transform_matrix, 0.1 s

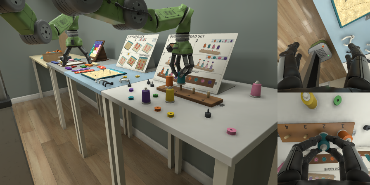R 600 -149 96, 0 0 -100, 4 100 0, 9, tips 19 -12 144, 18 13 145, -18 10 144, -18 -11 144. L 319 405 136, 0 0 -100, 86 -52 0, 126, tips 18 74 147, 18 -74 147, -18 -74 147, -18 74 147. Base. Camera -75 -685 297, 58 75 -32, 78 -63 -5
right matrix: -0.999 0.037 0.004 0.600 0.037 0.999 0.001 -0.149 -0.004 0.001 -1.000 0.096; gripper: 0.009; thumb: 0.019 -0.012 0.144; index: 0.018 0.013 0.145; middle: -0.018 0.010 0.144; ring: -0.018 -0.011 0.144
left matrix: 0.517 0.856 -0.002 0.319 0.856 -0.517 0.001 0.405 0.000 -0.002 -1.000 0.136; gripper: 0.126; thumb: 0.018 0.074 0.147; index: 0.018 -0.074 0.147; middle: -0.018 -0.074 0.147; ring: -0.018 0.074 0.147
base: 0.000 0.000 0.000

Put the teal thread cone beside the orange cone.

right matrix: -0.999 0.037 -0.001 0.601 0.037 0.999 0.001 -0.147 0.001 0.001 -1.000 0.090; gripper: 0.000; thumb: 0.019 -0.005 0.141; index: 0.018 -0.002 0.138; middle: -0.018 -0.002 0.138; ring: -0.018 0.003 0.138
left matrix: 0.517 0.856 -0.003 0.319 0.856 -0.517 0.002 0.406 0.000 -0.003 -1.000 0.135
